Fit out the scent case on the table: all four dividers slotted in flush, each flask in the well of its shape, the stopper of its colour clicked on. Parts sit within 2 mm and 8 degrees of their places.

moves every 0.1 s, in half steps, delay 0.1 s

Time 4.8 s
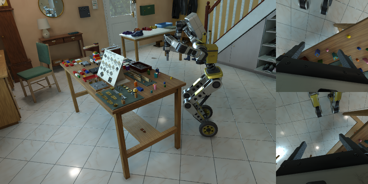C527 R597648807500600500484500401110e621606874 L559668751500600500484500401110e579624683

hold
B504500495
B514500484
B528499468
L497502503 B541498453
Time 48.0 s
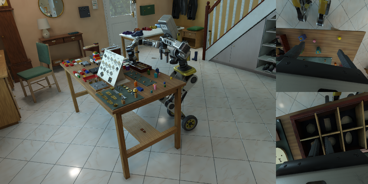C527 R473701810525595516555499416020e487643867 L548668734500600500538500407110e584622672

R500478500500500500526e503486500
R494456499500502503500e504476499
R473442498499512508500e506472498
R445444498498522514500
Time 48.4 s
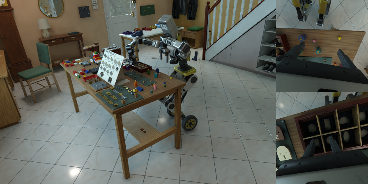C527 R472695810524596515553500415046e488640867 L548668734500600500538500407110e584622672

R419462498496534521500
R401482498494542525500
R395492497492544525500
R401494498490542523500
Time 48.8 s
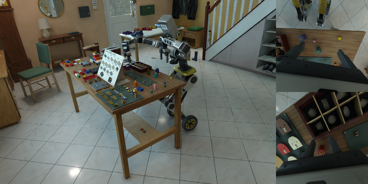C527 R453687809512599507529503404046e488637865 L548668734500600500538500407110e584622672

R420496500491534520500
R446498500493524513500
R472500500496512508500
R492500499500504503500
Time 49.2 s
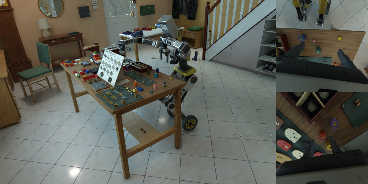C527 R438686809501600500506499400046e487637862 L548668734500600500538500407110e584622672

hold
hold
R500500500
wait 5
R500516500e501498502
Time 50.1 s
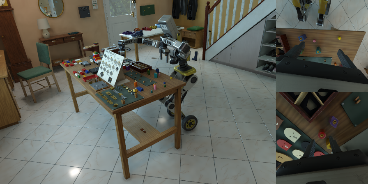C527 R438686809500600500506500400046e487637862 L548668734500600500538500407110e584622672

R502534499
R502546499
R501550502
R500540500
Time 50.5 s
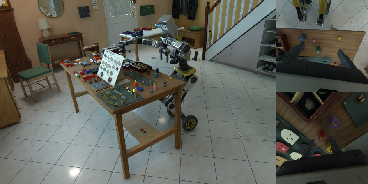C527 R438692809500600500506500400046e486639862 L548668734500600500538500407110e584622672

R500528500
hold
R500504500
hold
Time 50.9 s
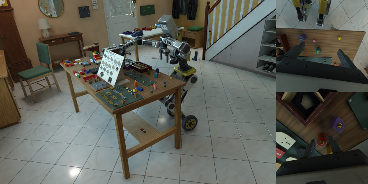C527 R438699809500600500506500400046e486641863 L548668734500600500538500407110e584622672

hold
R500500500500500500460
R500500500500500500460
R500500500500500500463
hold
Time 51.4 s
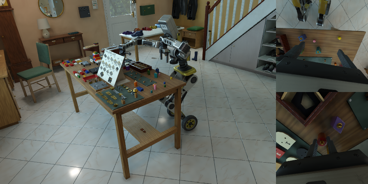C527 R438699809500600500506500400030e486641863 L548668734500600500538500407110e584622672

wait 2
R500474500
R504450499
R526434494
R554436490
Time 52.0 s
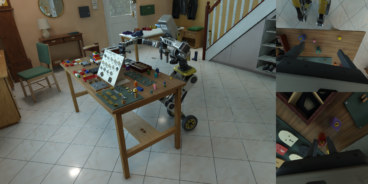C527 R439692808500600500506500400030e486639863 L548668734500600500538500407110e584622672

R581458483
R602484480e518482532
R608496478
R605498480
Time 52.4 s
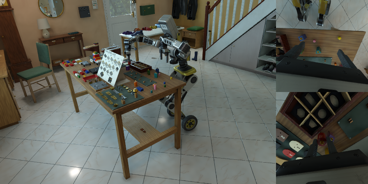C527 R458684805499600500506500400030e490635869 L548668734500600500538500407110e584622672

R584500484
R557500488
R529500492
hold
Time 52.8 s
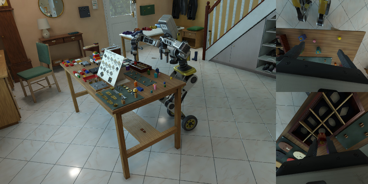C527 R474684802500600500506500400030e492633872 L548668734500600500538500407110e584622672

hold
hold
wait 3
R501516502
R501532502
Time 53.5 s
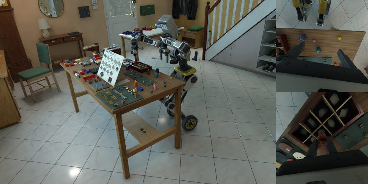C527 R474684802500600500506500400030e492633872 L548668734500600500538500407110e584622672

R501540502
R500538500
R500528500
R500518500e500500500
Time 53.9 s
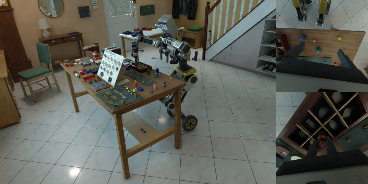C527 R474692802500600500506500400030e491636872 L548668734500600500538500407110e584622672

R500510500
hold
hold
hold
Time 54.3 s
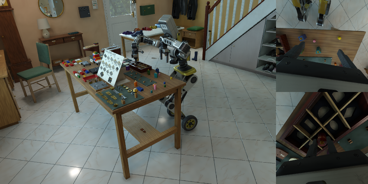C527 R474695802500600500506500400030e491637872 L548668734500600500538500407110e584622672

R500504500
R500510500
hold
hold
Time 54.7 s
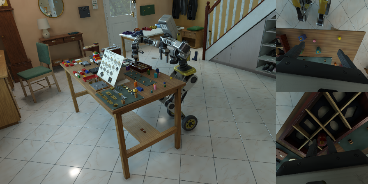C527 R474696802500600500506500400030e491637872 L548668734500600500538500407110e584622672

hold
R500502500500500500516
hold
hold
hold
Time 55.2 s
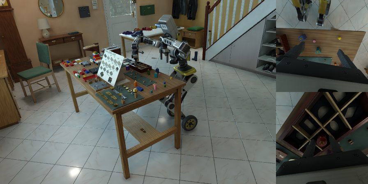C527 R474696802500600500506500400046e491637872 L548668734500600500538500407110e584622672

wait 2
R500480500
R497460500500502500500
R485442497500510500500
R465436492500520500500
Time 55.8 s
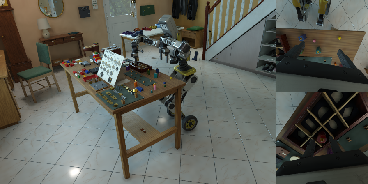C527 R474692802500600500505500400046e491636872 L548668734500600500538500407110e584622672

R440454486500534500500
R419478483500546500500e488484456
R411498482500550500500
R417504482501548502500
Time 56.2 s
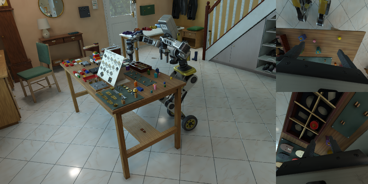C527 R462682799500600500481500402046e490632866 L548668734500600500538500407110e584622672

R444518488501532502500
R472526494501516502500
R489520499
R497508500498502501500
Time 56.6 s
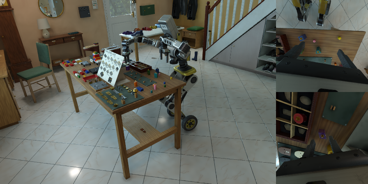C527 R449686796500600501457501410046e487633858 L548668734500600500538500407110e584622672

hold
hold
hold
R500516500500498500493
